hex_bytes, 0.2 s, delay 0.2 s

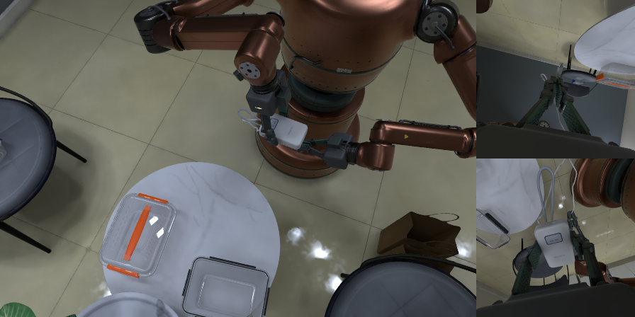R 116 841 511, 27 96 -4, 43 -8 90, 67. L 194 1051 577, -79 45 41, -45 1 -89, 2. Camera 1293, 1 90 45, 100 -1 0

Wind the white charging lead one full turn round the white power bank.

8EB790A1B81B83081399464686C7408089DE80BFFD
